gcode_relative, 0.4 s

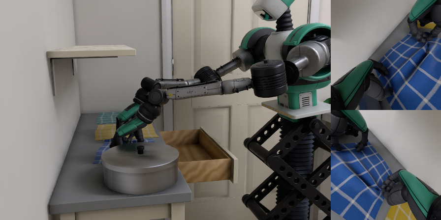R 679 33 835, -1 0 -100, 97 26 -1, 0, tips 18 45 120, 24 58 125, 6 54 123, -10 43 56, -22 41 51. L 688 219 835, 0 1 -100, -96 26 0, 40, tips 15 -22 125, 24 -75 126, 7 -78 126, -10 -40 66, -21 -39 60. Base. Camera 738 1295 1211, -15 -97 -21, -99 16 -2

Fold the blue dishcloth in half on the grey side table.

T1 G91 G1 X0.7 Y0.1 Z0.9
T1 M100 (thumb) 1.1 1.9 -0.1
T1 M100 (index) 0.3 -1.7 -0.7
T1 M100 (middle) -0.6 -1.0 0.3
T2 G91 G1 X0.0 Y0.0 Z0.0 A0.0 B0.0 C0.0 S32.9
T2 M100 (thumb) -0.9 -4.1 0.1
T2 M100 (index) 0.3 -1.8 0.4
